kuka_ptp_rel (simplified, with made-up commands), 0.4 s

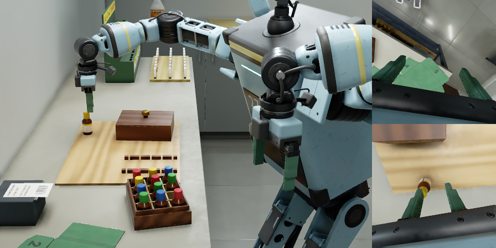R joints 127 68 -120 76 100 -80 18, 493 -554 124, 0 0 -100, 22 98 0, 45. L joints 30 126 -3 127 124 -76 29, 313 399 283, 0 0 -100, 0 100 0, 110. Torso joints 463. Base. Camera 818 1233 761, -33 -87 -37, -93 36 0

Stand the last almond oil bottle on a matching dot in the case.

R: PTP_REL {A1 -1.87, A2 -2.14, A3 -1.37, A4 -8.78, A5 2.83, A6 1.36, A7 -7.11}
L: PTP_REL {A1 -0.18, A2 -0.03, A3 -0.03, A4 0.08, A5 -0.10, A6 0.10, A7 0.08}
